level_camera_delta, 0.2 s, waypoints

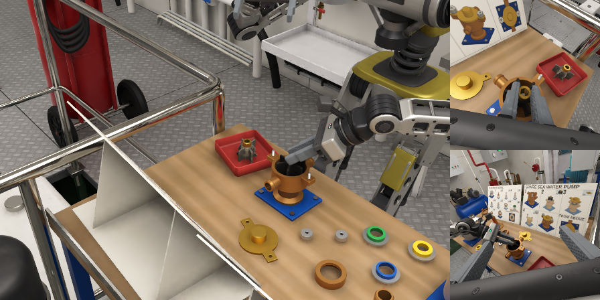R 82 438 1118, -18 29 -94, -98 1 20, 110. L 140 654 874, -75 62 22, 29 1 96, 19. Base. Camera 777, 0 59 81, 100 1 0

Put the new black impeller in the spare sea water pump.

R500500500 L500518500500499500497 B500500500
